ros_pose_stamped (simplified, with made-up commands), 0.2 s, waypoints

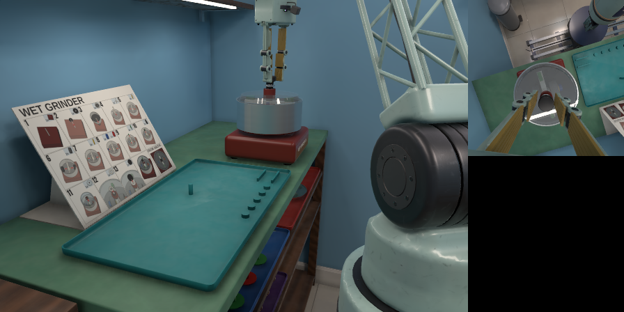R 466 -701 284, 1 0 -100, 42 91 0, 47. Base. Camera 118 536 408, 35 -88 -31, -93 -37 0
pose: {position: {x: 0.4655, y: -0.7011, z: 0.2843}, orientation: {x: 0.213, y: 0.977, z: -0.001, w: 0.004}}
gripper: {position: 0.0473}
base: {forward: 0.0000, left: 0.0000, turn_left: 0.000}

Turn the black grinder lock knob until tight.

pose: {position: {x: 0.4648, y: -0.7033, z: 0.2848}, orientation: {x: 0.215, y: 0.977, z: 0.003, w: -0.005}}
base: {forward: -0.0001, left: -0.0005, turn_left: 0.000}
